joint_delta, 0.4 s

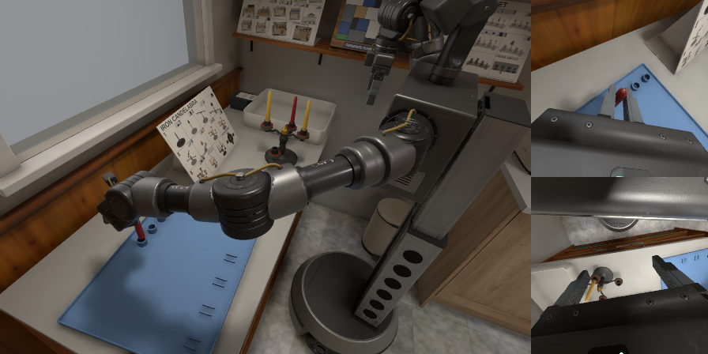R joints 153 3 -84 124 -47 53 -138, 210 15 462, 0 0 -100, -26 97 0, 110. L joints 84 64 -100 54 -36 33 -117, 651 596 164, 60 -38 -71, -53 -85 0, 14. Torso joints 764. Base. Camera 73 863 766, 37 -67 -64, -84 -54 8

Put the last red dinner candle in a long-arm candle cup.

R502502500497499505497500 L581542492701468388580493 T497 B500500500
